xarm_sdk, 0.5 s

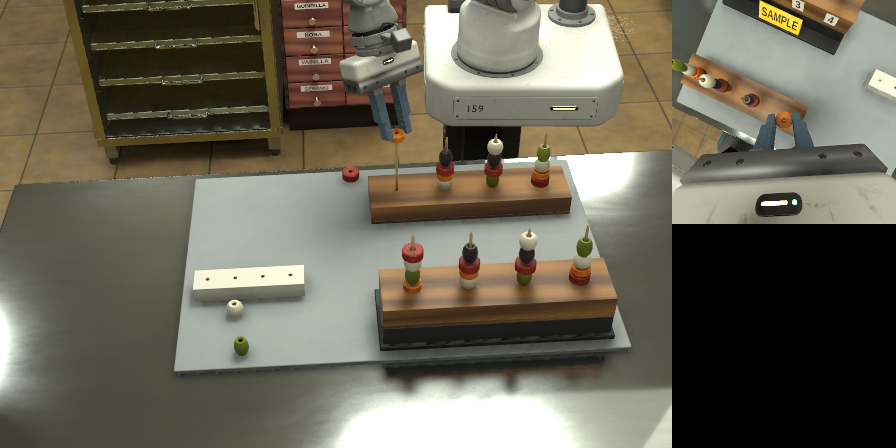R 428 -179 1059, 30 22 -93, 58 -81 0, 23. Camera 1651 -162 1930, -75 -7 -65, -6 100 -4
arm.set_servo_cartesian([428.4, -179.3, 1058.8, -179.8, -22.0, 35.4])
arm.set_gripper_position(178)

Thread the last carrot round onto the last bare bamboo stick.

arm.set_servo_cartesian([427.5, -179.4, 1034.6, -179.9, -22.0, 35.4])
arm.set_gripper_position(91)
